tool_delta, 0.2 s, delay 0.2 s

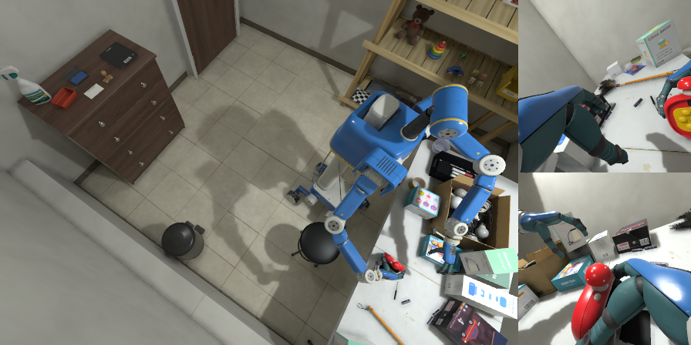R 779 1464 66, 61 42 67, 74 0 -67, 96, tips 15 -24 117, 21 104 123, 4 104 126. L 941 1362 68, -15 95 -29, -2 29 96, 85, tips 15 3 124, 21 -97 125, 4 -97 125. Base. Camera 1531, 2 92 38, 100 -2 0

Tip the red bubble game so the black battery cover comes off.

R505500507501465499500t499511503i499484503m500489501 L500500500 B500500500
